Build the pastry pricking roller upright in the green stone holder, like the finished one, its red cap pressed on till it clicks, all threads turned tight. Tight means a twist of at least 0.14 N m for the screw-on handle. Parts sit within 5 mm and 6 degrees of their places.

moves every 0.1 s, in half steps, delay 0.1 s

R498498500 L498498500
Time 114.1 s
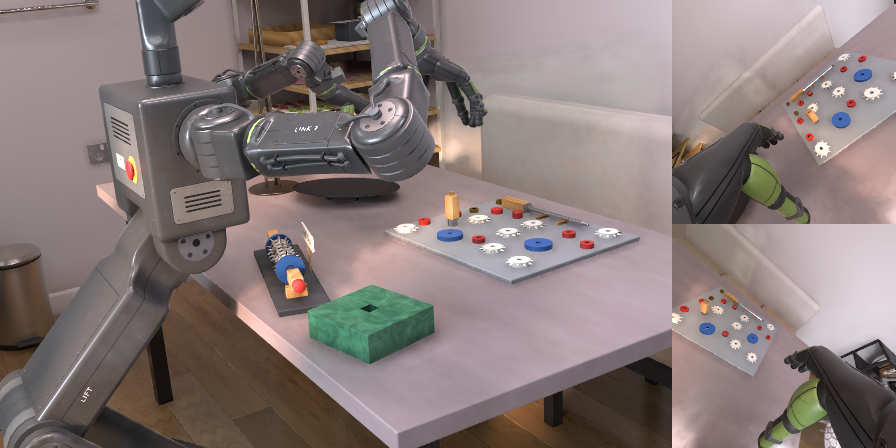C518 R539570598500600500587500549096t515488623i521606624m504606625r487607622l472604602e515558518 L506597695500600501412501452096t515512623i521394624m504394625r487393622l472396602e431571735

hold
Li501500500r500511501l500502501
Li502500500m501500500r500542494l502524507
Li502500500m502500500r502563467l506554496
Lr503550448l507561468
Ll505538455
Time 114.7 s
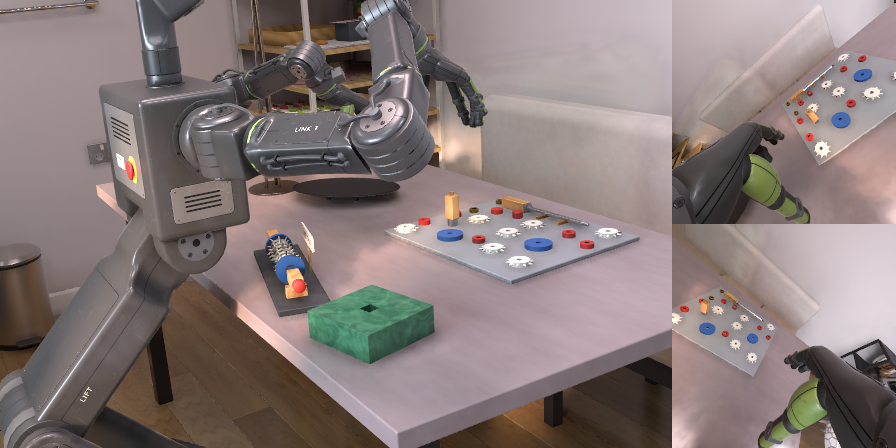C518 R539570598500600501587500549096t515488623i521606624m504606625r487607622l472604602e515558518 L506597695500600501412500452096t515512623i523395624m505394625r488450602l476438605e431571735

Ll501511465
Ll500500486
Lr500499495l501500495
Ll501499497 B500500497
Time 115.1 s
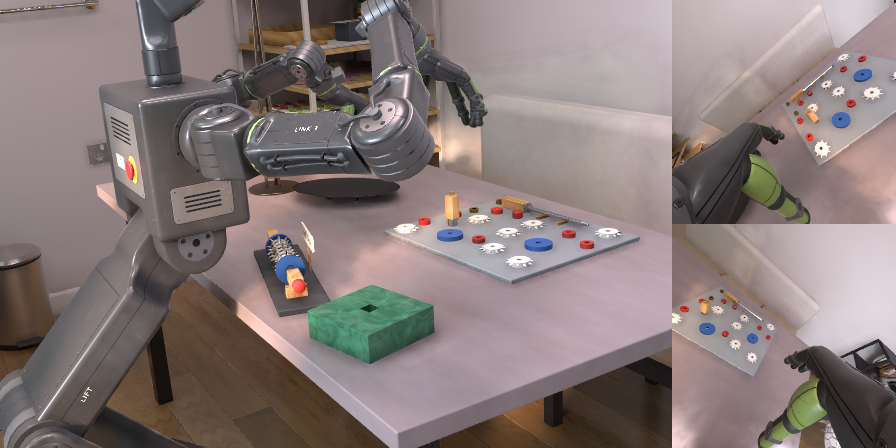C518 R539570597500600501587500549096t515488623i521606624m504606625r487607622l472604602e515558518 L506597695500600501412500452096t515512623i523394624m506394625r490461570l478462563e431571735

Lr500500498l501500499 B500501489
Lr500500499l500499499 B501502478
B502503467
B502504457
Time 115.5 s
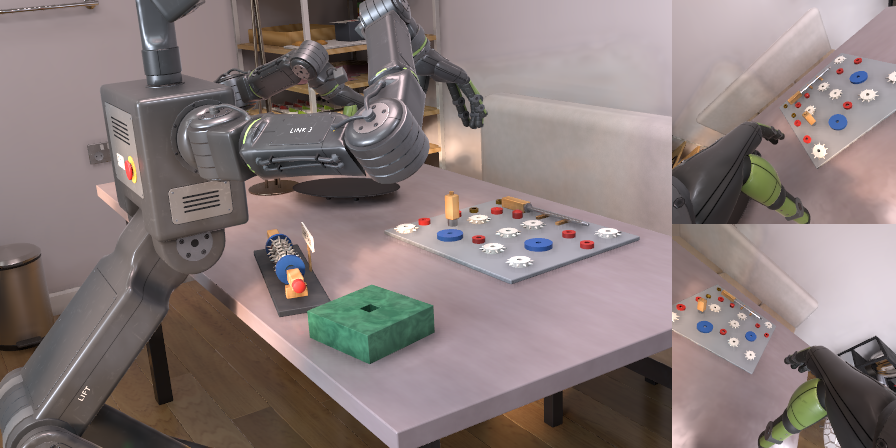C518 R539570593500600501589500545096t515488623i521606624m504606625r487607622l472604602e509558513 L509597692500600501410501456096t515512623i523394624m506394625r490460567l479462560e438571735

B502505447
B502505439
B503505432
B503506427
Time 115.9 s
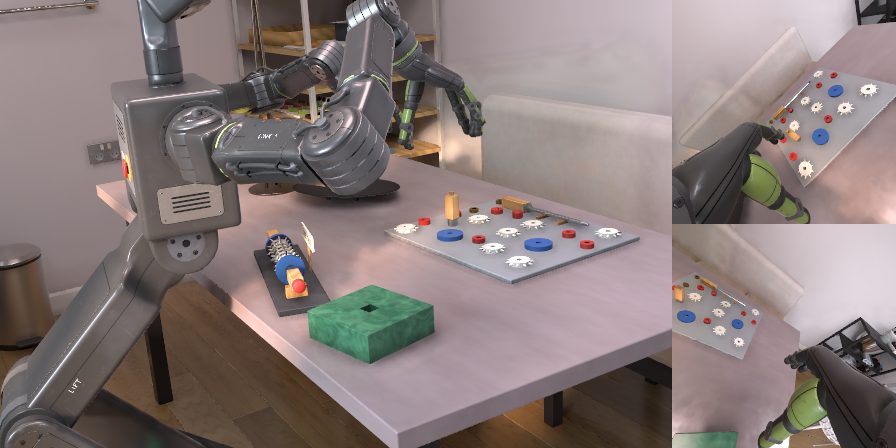C518 R535570578500600500595500532096t515488623i521606624m504606625r487607622l472604602e496558504 L520597680500600501405500469096t515512623i523394624m506394625r490460566l479461560e454571733

B504507423
B504507421
B504507420
B503507420
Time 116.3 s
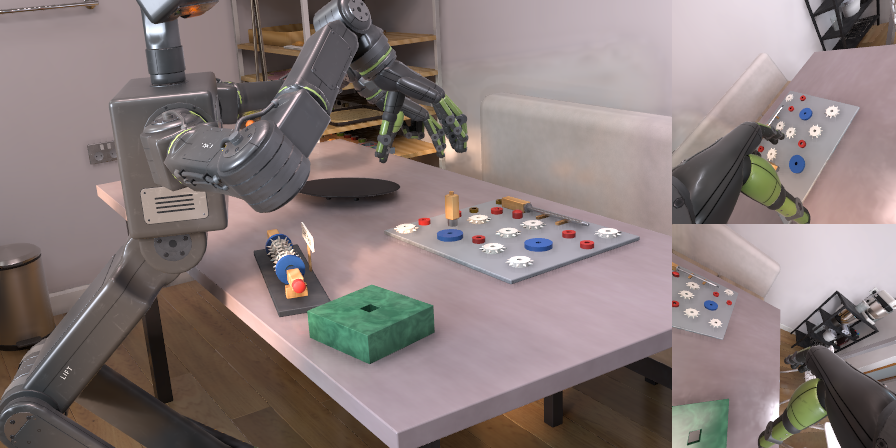C518 R525570555500600501600500510096t515488623i521606624m504606625r487607622l472604602e471558492 L533597659500600501400500491096t515512623i523394624m506394625r490460566l479461560e481571725

B503506422
B503506426
B503506432
B503506439
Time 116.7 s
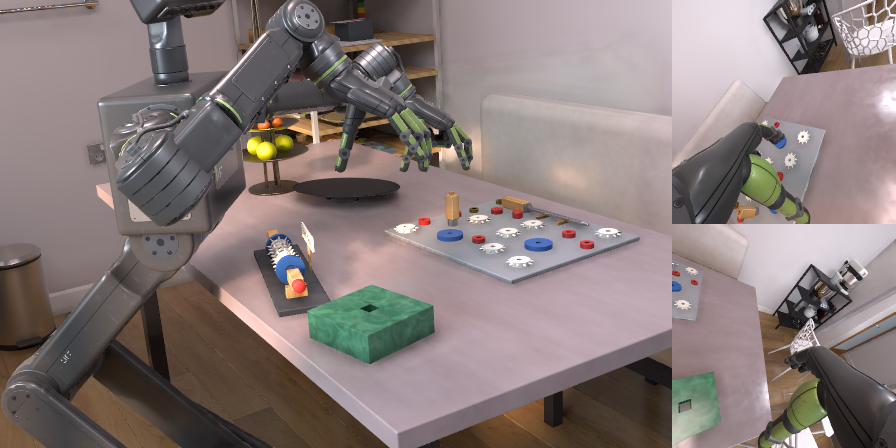C518 R510570535500600500599500486096t515488623i521606624m504606625r487607622l472604602e442558486 L541597634500600501401500514096t515512623i523394624m506394625r490460566l479461560e505571710

B502505447
B502504455
B502502465
B501502476
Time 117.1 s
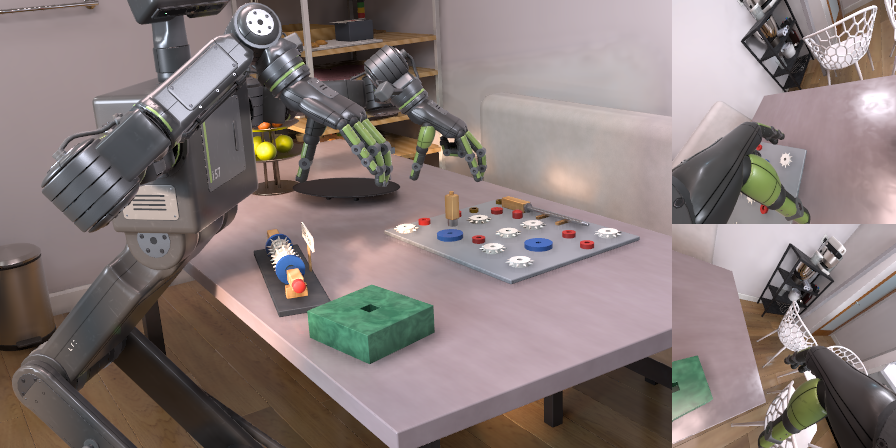C518 R496570523501600500596500470096t515488623i521606624m504606625r487607622l472604602e421558486 L544597615501600500405500530096t515512623i523394624m506394625r490460566l479461560e521571697

B500501488
hold
hold
hold
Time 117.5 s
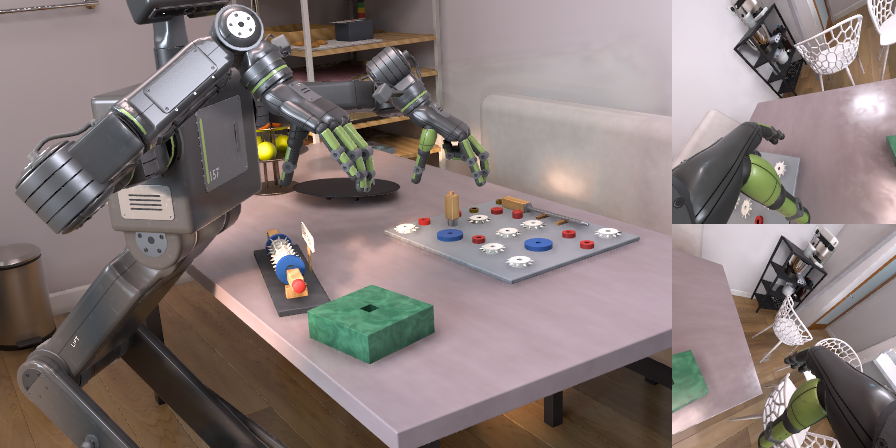C518 R492570520501600500594500466096t515488623i521606624m504606625r487607622l472604602e415558486 L544597610501600500406500534096t515512623i523394624m506394625r490460566l479461560e525571692

hold
hold
Le499478508
Le499454512
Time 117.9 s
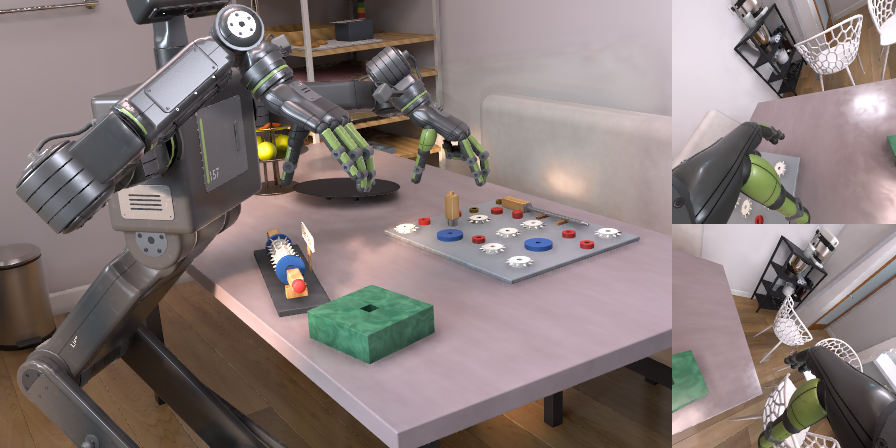C518 R492570520500600500594500466096t515488623i521606624m504606625r487607622l472604602e416558486 L544597610501600500406500534096t515512623i523394624m506394625r490460566l479461560e524571692

Le495444514
Le493438512
Le491440509
Le492446507
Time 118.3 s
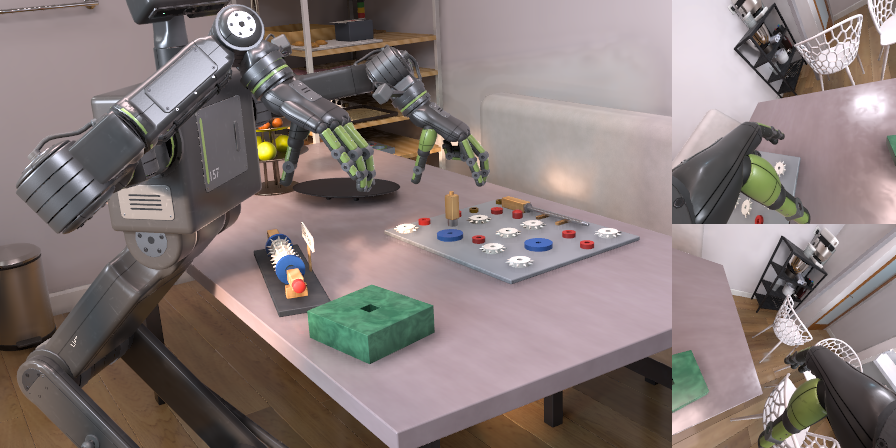C518 R492570520500600500594500466096t515488623i521606624m504606625r487607622l472604602e416558486 L544597610501600501406501534096t515512623i523394624m506394625r490460566l479461560e523557695

Le490446503
Le488444501
hold
hold
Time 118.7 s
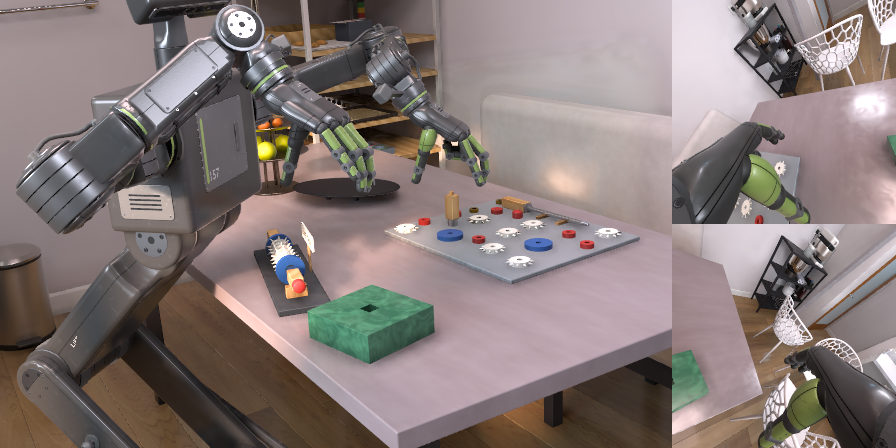C518 R492570520500600500594500466096t515488623i521606624m504606625r487607622l472604602e416558486 L544597610501600500406501534096t515512623i523394624m506394625r490460566l479461560e521548696

hold
hold
R494498498 L501500508t500490501i500514501m500511500
R485500491500502500500 L505502518500498500500t500488501i500515501m500512500
R463506476500508500500 L518508539504492498500t500486501i501513500m500512500e490500523
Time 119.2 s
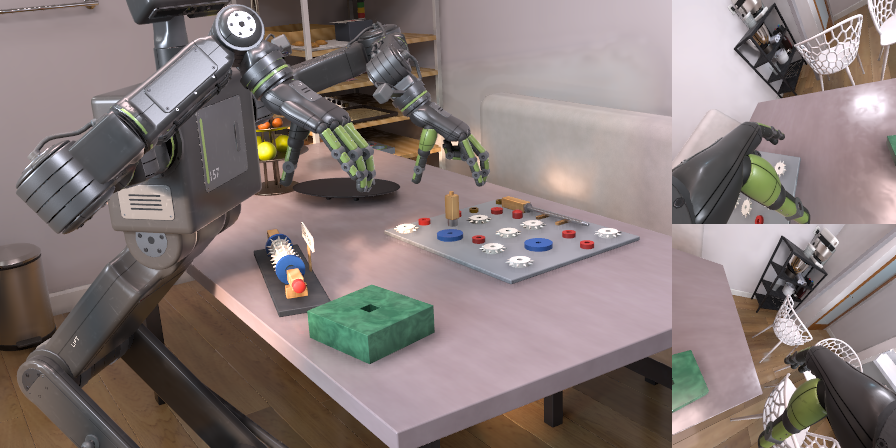C518 R492570520500600500594500466096t515488623i521606624m504606625r487607622l472604602e414559486 L544597611501600500406501534090t515507624i523403626m506400625r490460566l479461560e521548697

R445510456500514500500 L530516562510486497500t500488500i501511500m500512500e486500533
R424516439500518500500 L541522585514480495500t500488500i500512500m500512500
R410524428500522500500 L550526601518476495500t500488500i500512500m500512500
R405528424500524500500 L555528608520472497500t500489500i500505500m500512500
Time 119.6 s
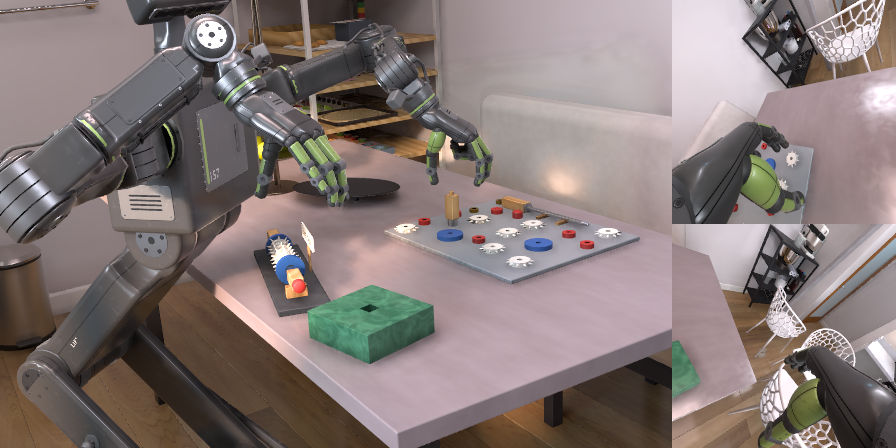C518 R481573511501600500591500458096t515488623i521606624m504606625r487607622l472604602e400561487 L550601623502600507403501525062t515493624i524417626m506414625r490460566l479461560e518548703

R407532424500524502500 L557530610522472497500t500491500i500505500m500505500e484510533
R416536431500524502500 L557530610522472497500t500498500m500505500e486510525
R426534437500520500500 L559530610522472499500t500498500i500503500e489510521
R443528452500516500500 L559532610522472499500t500493499i500504499m500506499r500500499l500500499
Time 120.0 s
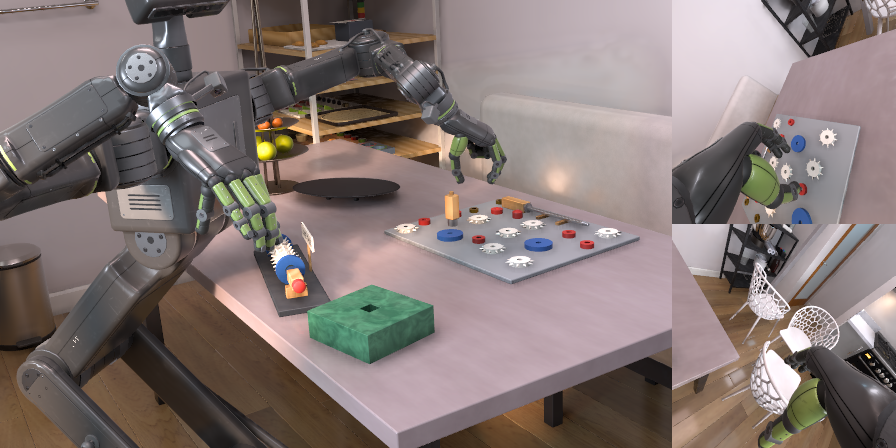C518 R462580495500600501582500442096t515488623i521606624m504606625r487607622l472604602e373564496 L562607646501597522400500505042t515482624i524425625m506424625r490460566l479461560e515551711

R460520467500510502500 L559530608520472499500t500498500i500501500m500501500r499500500
R477512483498506502500 L559530608520472501500
R491504491498502500500 L559532608522472503500e504510496
R498500498 L559534608522472505500e509508489
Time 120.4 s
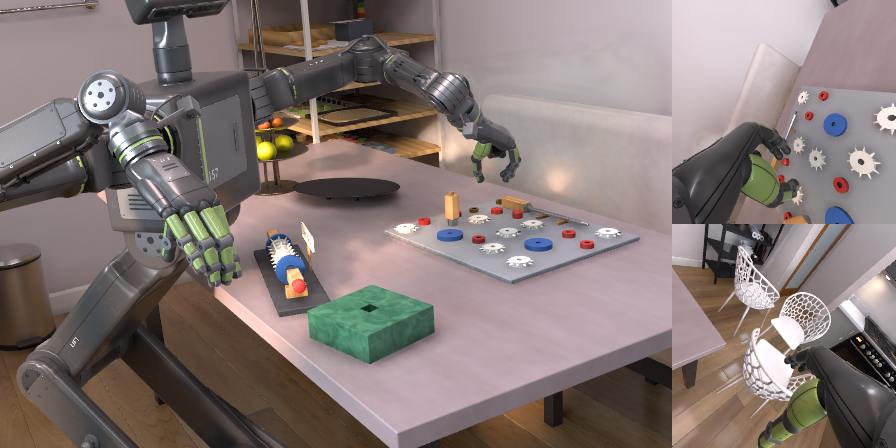C518 R452585487500600500576500435096t515488623i521606624m504606625r487607622l472604602e362564503 L575613670494593536401500484037t515479624i524427625m506427625r490460566l479461559e514555713

L559536606520472505500r501500500e515516481
L559542606520474505500e520520473
L558544602520474505500
L554544596518476505500l500500501
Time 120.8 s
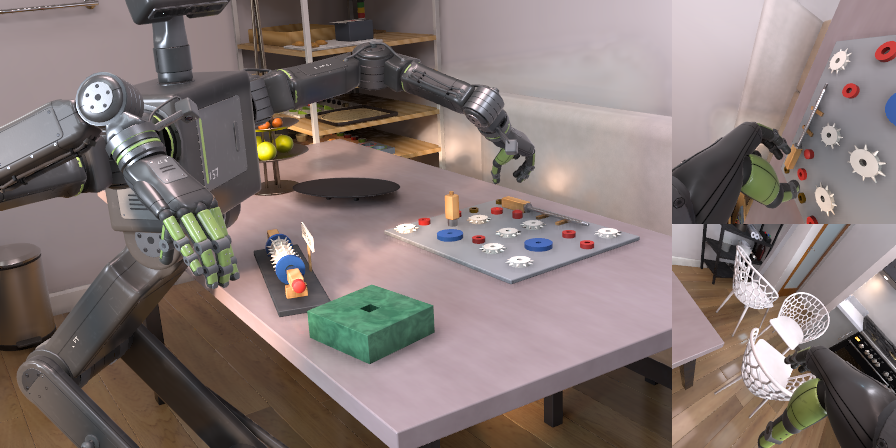C518 R452585486500600500576500435096t515488623i521606624m504606625r487607622l472604602e361565504 L587621693481586547407499464039t515480625i524427625m506426625r490460566l479461559e517558710

L547544583516478505500
L536534562512486505500
L525524544506494502500
L515514523502498500500
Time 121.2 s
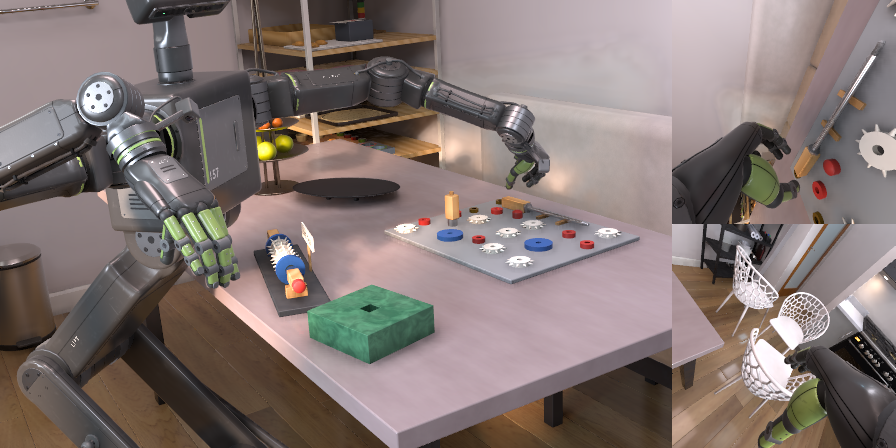C518 R452585486500600500576500435096t515488623i521606624m504606625r487607622l472604602e361564504 L597630712468579552414499449039t515480625i524427625m506426625r490460566l479461560e522566699

L507506510
hold
L500498502
hold
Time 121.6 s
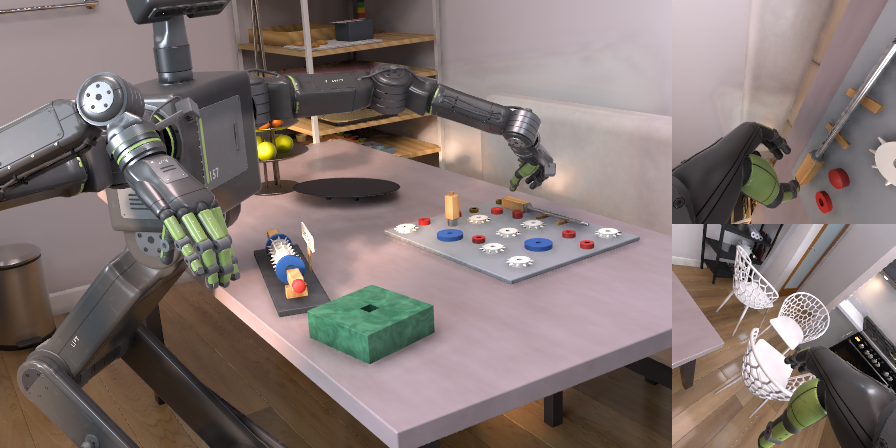C518 R452585486500600500576500435096t515488623i521606624m504606625r487607622l472604602e361564504 L599632715468579553414500448039t515480625i524427625m506426625r490460566l478461560e523569697

hold
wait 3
R496498502
hold
hold
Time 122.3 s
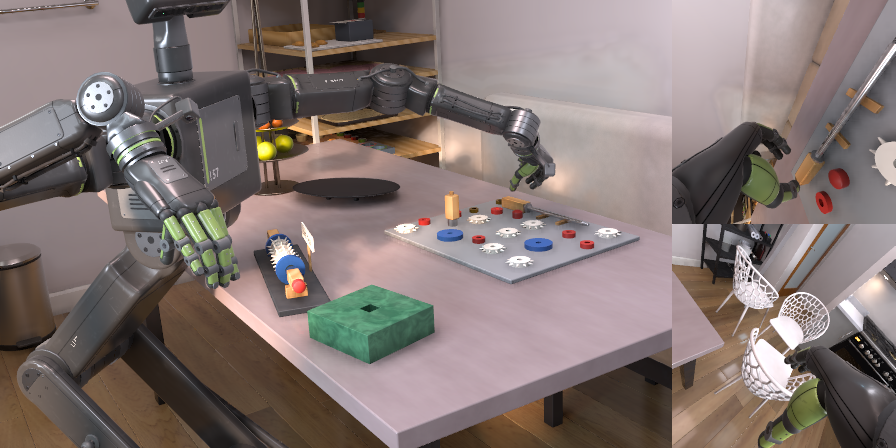C518 R452585486500600500576500436096t515488623i521606624m504606625r487607622l472604602e361564504 L599632715468579553414500448039t515480625i524427625m506426625r490460566l478461560e523569697

hold
R500498500 L500502500
Re504506494 L500508500
L500520498
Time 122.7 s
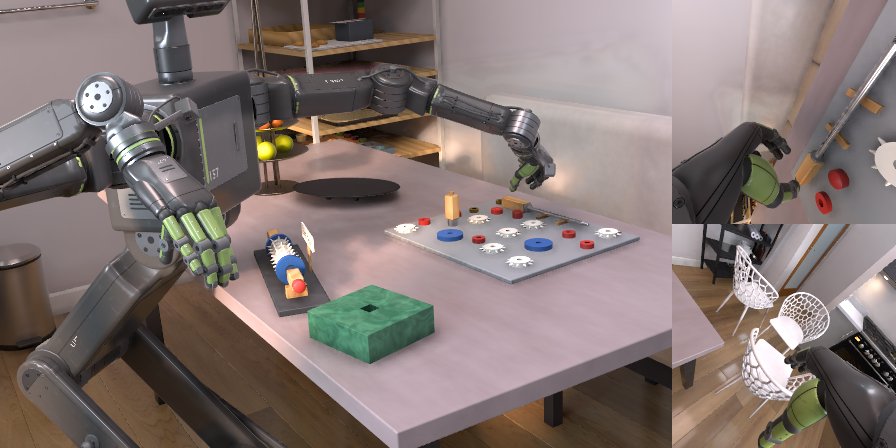C518 R452585486500600500576500435096t515488623i521606624m504606625r487607622l472604602e361565504 L599633715468579553414500448039t515480625i524427625m506426625r490460566l478461560e523569697

L502532498
L502536498500498500500
L502536498
L500530500
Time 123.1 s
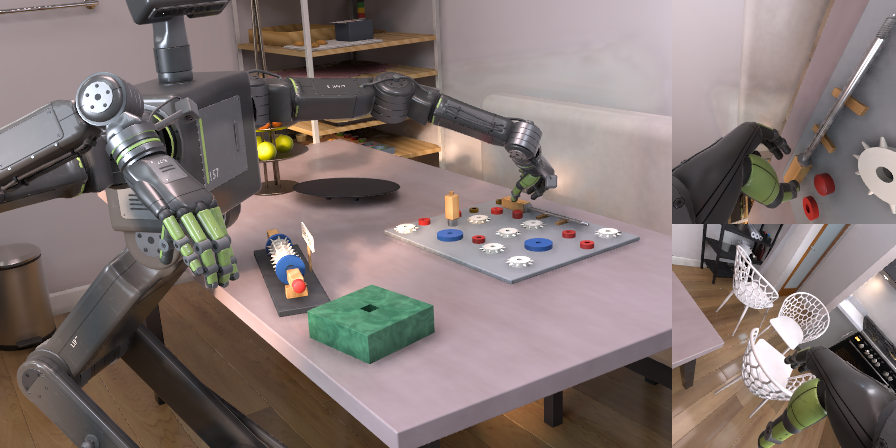C518 R452585486500600500576500435096t515488623i521606624m504606625r487607622l472604602e362565503 L600640715467579552415500447039t515480625i524427625m506426625r490460566l478461560e524574692

L498522500500500498500t500495500i500505500m500505500
L498512502
L500504500t500495500i500505500m500505500
Lt500495500i500505500m500505500
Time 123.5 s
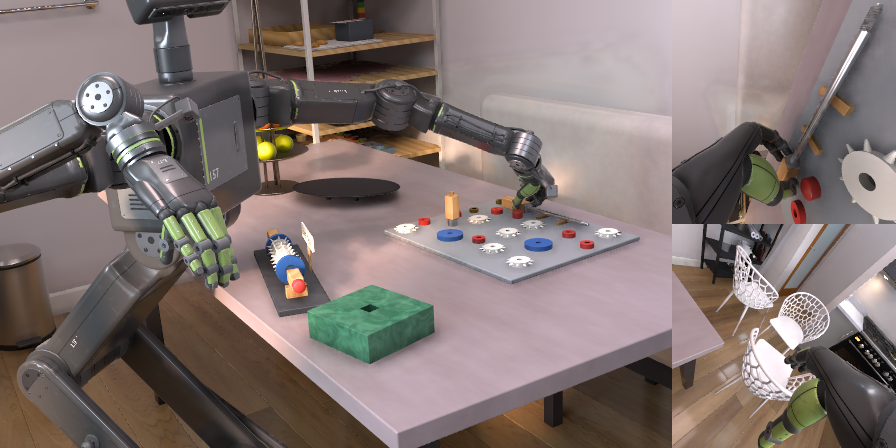C518 R452585486500600500576500435096t515488623i521606624m504606625r487607622l472604602e362565503 L599644715468579552415500447030t515476625i524431625m506431625r490460566l478461560e524577691

Lt500496500i500505500m500505500
Lt500495500i500506500m500505500
Lt500495500i500506500m500505500
Lt500494498i499503499m500503499l500500499
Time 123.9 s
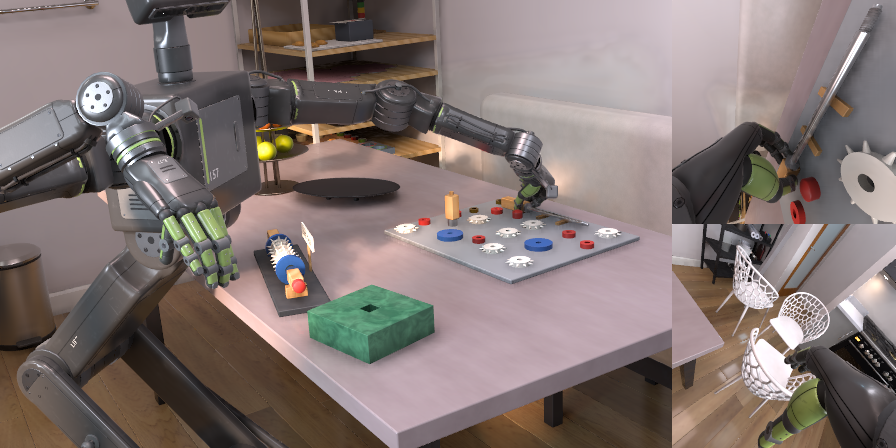C518 R452585486500600500576500435096t515488623i521606624m504606625r487607622l472604602e362565503 L600644714468579553415500447021t515472625i524436626m506436626r490460566l478461560e524577691

Lt502480494i498509497m500508496r500500498l501499498
Lt503468487i498514494m500513493r500500497l501500497
Lt504466485i498517493m499515492l501500497
Lt504465484i498518493m499517492r500500497
Lt504466485r500500497l501500497
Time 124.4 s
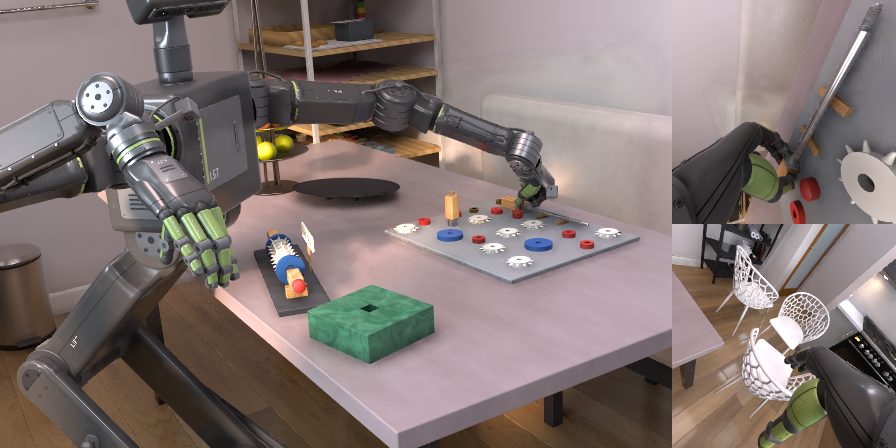C518 R452585486500600500576500435096t515488623i521606624m504606625r487607622l472604602e362565503 L600644715468579552415500447018t516470624i524437625m506437625r491460563l479461557e524577691

hold
L500492500r499500497l500500498
L500480500l500500498
L498452502r500499497e501464516
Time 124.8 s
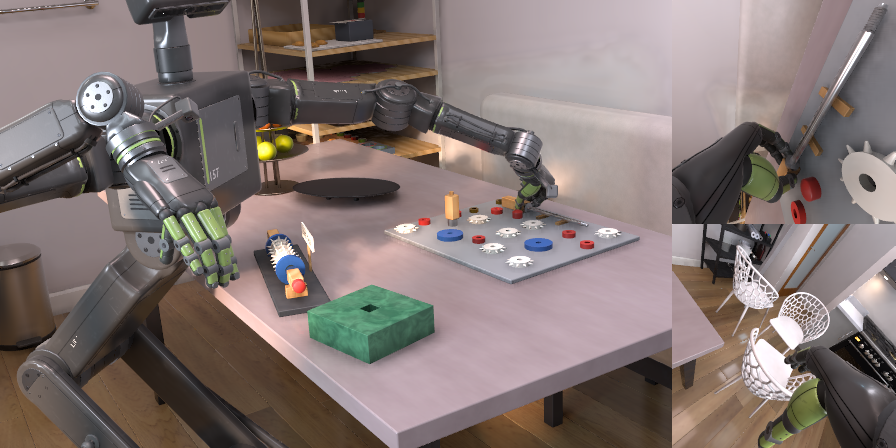C518 R452585486500600500576500435096t515488623i521606624m504606625r487607622l472604602e362565503 L600643714468579553415500447018t516470624i525437625m506437625r490460560l479461554e524577691

L496424500498500500500
L491400491492508495500r500499498l500499499
L483388479485516491500
L469392458477522488500
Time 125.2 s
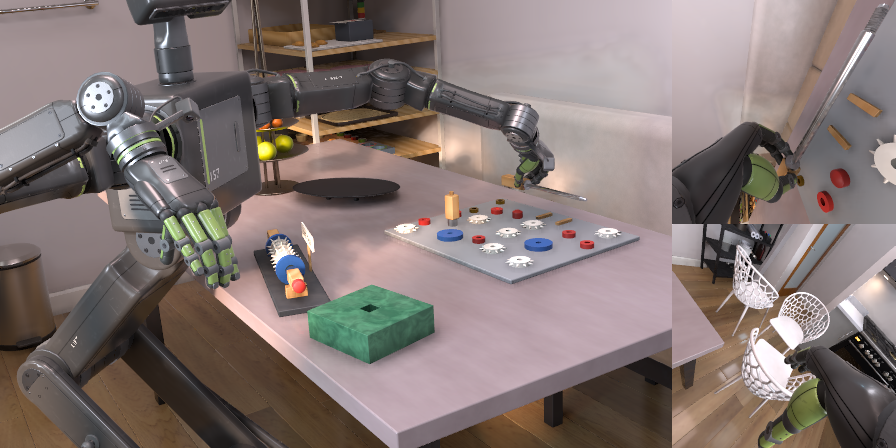C518 R452585486500600500576500435096t515488623i521606624m504606625r487607622l472604602e362566503 L599627713472581551413500451018t516470624i525437625m506437625r490459557l479460552e522566698

L454410431471526488500r499499499l500499499e445448583
L442438410469530488500e447468571
L434464398469530490500e454490557
L431482391468530492500r500498499l500499499e461502546
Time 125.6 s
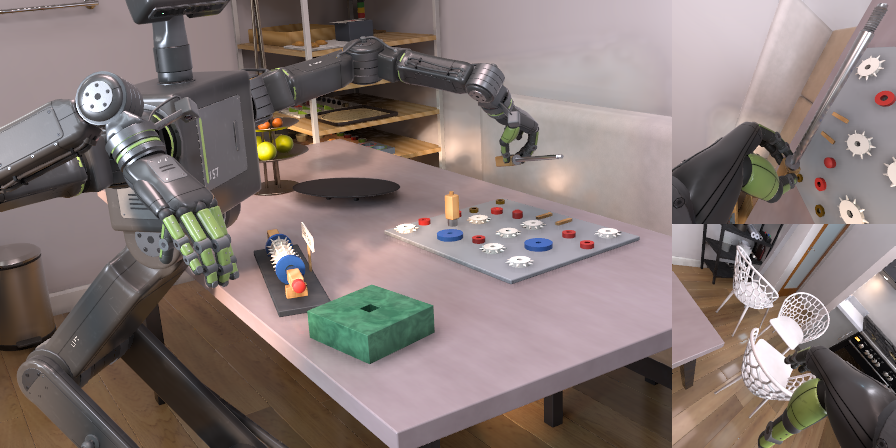C518 R452585486500600500576500435096t515488623i521606624m504606625r487607622l472604602e362565503 L589611697489592537405501469018t516470624i525437625m506437625r490458556l478459551e511555716

L433490390466530494500e468506536
L433492391466528498500e476504525
L433492391466528500500e483504517
L433492391464530500500e485508515
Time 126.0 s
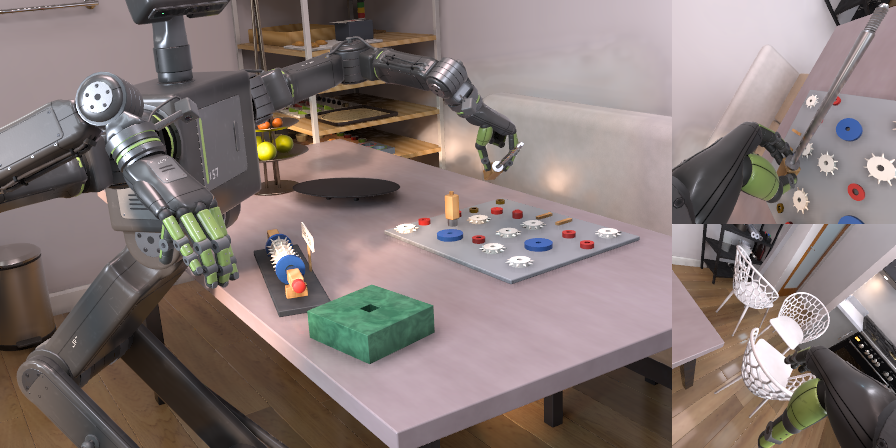C518 R452585486500600500576500435096t515488623i521606624m504606625r487607622l472604602e362565503 L575609674499599516400500490018t516470624i525437625m506437625r490457556l478458550e504556724

L435492392464530500500e489506511
L437494392466530502500e496502506
L437494392466530506500e504504496
L437494390465530508500e508504495
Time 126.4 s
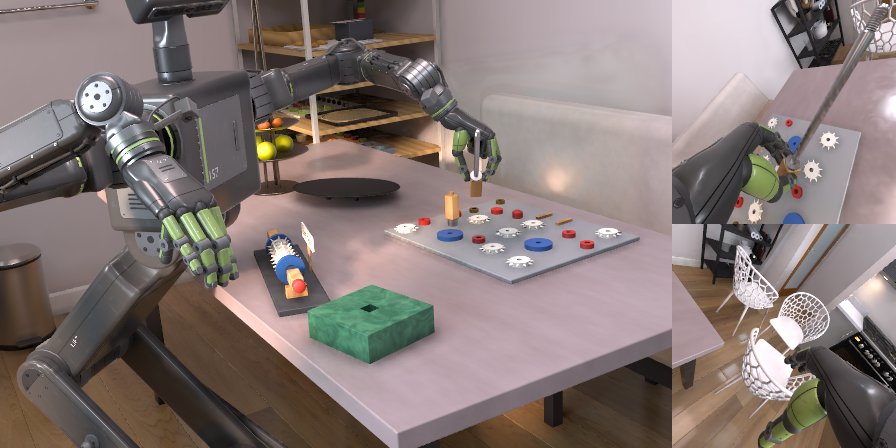C518 R452585486500600500576500435096t515488623i521606624m504606625r487607622l472604602e361565504 L561608650500600492401501513018t516470624i525437625m506437625r490457556l478458550e502557727

L437494390465530508500e515504487
L437494392465530510500e519502481
L439494392467530512500e526502476
L441494392469530514500e534504462
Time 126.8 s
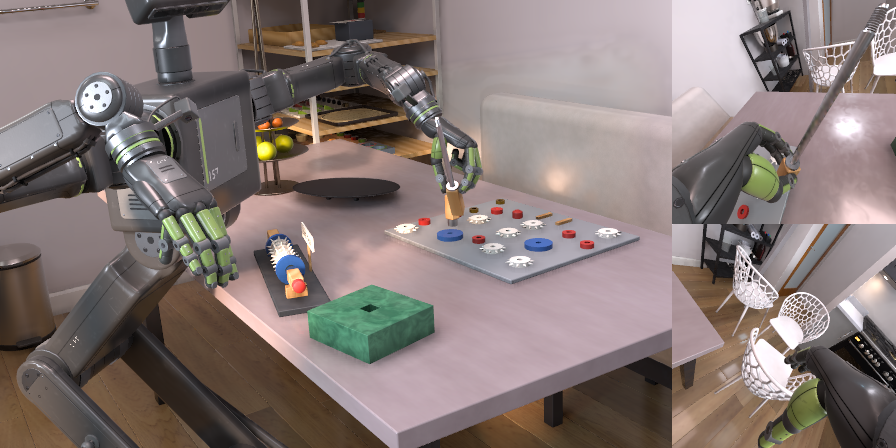C518 R452585486500600500576500435096t515488623i521606624m504606625r487607622l472604602e362565503 L547606626489595470406500534018t515470624i525437625m506437625r490457556l478458550e505557724

L441494390469530516500e537504460
L441494390469530516500
L441496390469528518500
L441496390471528520500
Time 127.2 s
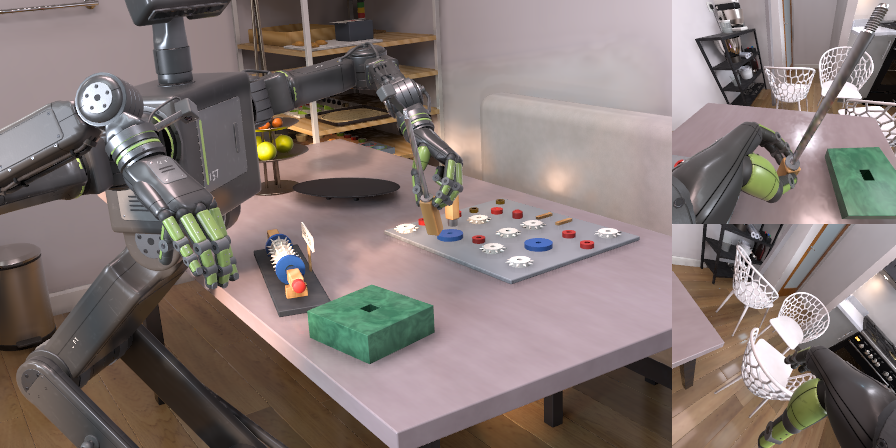C518 R452585486500600500576500435096t515488623i521606624m504606625r487607622l472604602e362566503 L533605603471584455416500554018t515470624i525437625m506437625r490457556l478458550e513558715

R500498502 L441502390473528520500e545522427
L443514392473530522500e543534417
L445528394475528522500e538548410
L452542405483520517500e530552412
